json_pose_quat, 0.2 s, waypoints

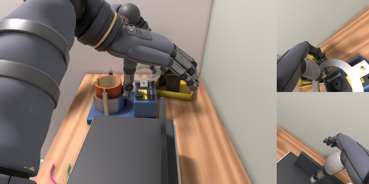R 569 -32 315, 22 14 -97, 97 5 22, 96, tips 15 -12 123, 21 106 124, 4 106 125, -13 107 122, -28 104 102. L 627 322 167, 1 0 -100, -99 11 -1, 13, tips 15 -32 124, 23 -60 125, 6 -59 124, -9 -41 58, -21 -40 53. Base. Camera 515 -369 517, 5 84 -54, 100 -5 0
{"right": {"position": [0.569, -0.032, 0.315], "rotation": [0.032, 0.677, 0.725, 0.124], "gripper": 0.096, "thumb": [0.015, -0.012, 0.123], "index": [0.021, 0.106, 0.124], "middle": [0.004, 0.106, 0.125], "ring": [-0.013, 0.107, 0.122], "little": [-0.028, 0.104, 0.102]}, "left": {"position": [0.627, 0.322, 0.167], "rotation": [0.003, -0.667, 0.745, -0.002], "gripper": 0.013, "thumb": [0.015, -0.032, 0.124], "index": [0.023, -0.060, 0.125], "middle": [0.006, -0.059, 0.124], "ring": [-0.009, -0.041, 0.058], "little": [-0.021, -0.040, 0.053]}, "base": [0.000, 0.000, 0.000]}

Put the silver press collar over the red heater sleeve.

{"right": {"position": [0.568, -0.031, 0.316], "rotation": [0.031, 0.677, 0.725, 0.125]}, "left": {"position": [0.579, 0.318, 0.180], "rotation": [0.001, -0.667, 0.745, -0.001], "gripper": 0.001, "thumb": [0.018, -0.056, 0.115], "index": [0.022, -0.049, 0.121], "middle": [0.005, -0.049, 0.120], "ring": [-0.010, -0.041, 0.057]}}
